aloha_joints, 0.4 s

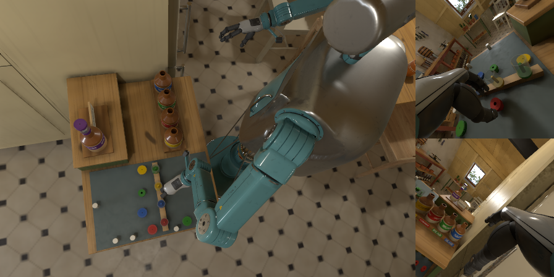R joints -2 71 -36 126 35 -7 16, 354 -201 311, 33 34 -88, 62 63 48, 96, tips 15 -12 123, 21 106 124, 4 106 125. L joints 0 56 -61 100 -2 -76 137, 223 415 71, 0 0 -100, -36 -93 0, 46, tips 15 -16 124, 24 -77 126, 6 -77 125. Torso joints 527. Base. Camera 165 535 1194, 4 -33 -94, -83 -54 15
[0.007, 0.979, -1.069, 1.750, -0.038, -1.323, 2.390, 0.48, 0.015, -0.016, 0.124, 0.024, -0.077, 0.126, 0.006, -0.077, 0.125, -0.031, 1.245, -0.632, 2.191, 0.613, -0.126, 0.283, 1.00, 0.015, -0.012, 0.123, 0.021, 0.106, 0.124, 0.004, 0.106, 0.125, 0.527, 0.000, 0.000, 0.000]

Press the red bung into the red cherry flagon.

[0.010, 0.937, -1.073, 1.674, -0.049, -1.286, 2.384, 0.47, 0.015, -0.017, 0.124, 0.024, -0.077, 0.126, 0.006, -0.077, 0.125, -0.031, 1.246, -0.633, 2.190, 0.614, -0.125, 0.283, 1.00, 0.015, -0.012, 0.123, 0.021, 0.106, 0.124, 0.004, 0.106, 0.125, 0.527, 0.000, 0.000, 0.000]
